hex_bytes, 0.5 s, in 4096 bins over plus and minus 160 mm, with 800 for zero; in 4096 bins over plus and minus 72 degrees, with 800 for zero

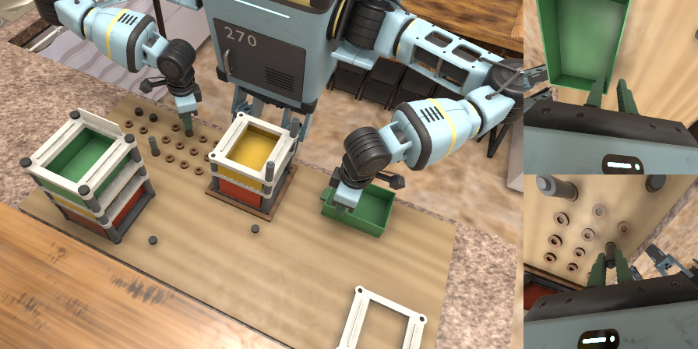R -166 777 687, 0 100 0, -34 0 94, 17. L 224 755 424, 0 100 0, -42 0 -91, 24. Base. Camera 845, 4 83 56, 100 -5 0

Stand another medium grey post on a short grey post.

7D36845D4800800800FFF7FC8017FE800800800C93800800800
